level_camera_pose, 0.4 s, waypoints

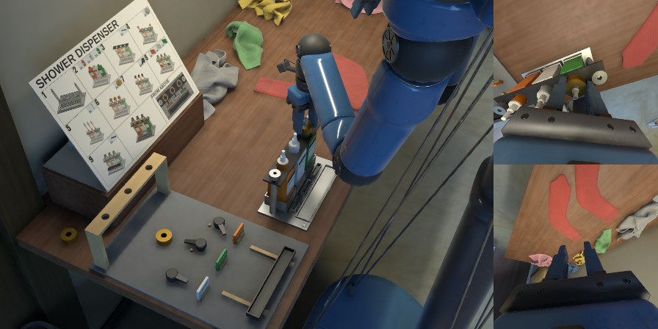R 315 789 1371, -16 90 40, -92 0 -39, 32. L 158 951 1094, 0 100 0, 85 0 53, 36. Base. Camera 1910, 1 71 71, 100 -1 0
R579697593484590540408500461032 L539738523500600500585500553036 B500500500

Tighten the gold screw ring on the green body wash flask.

L539738523500600500590500544051
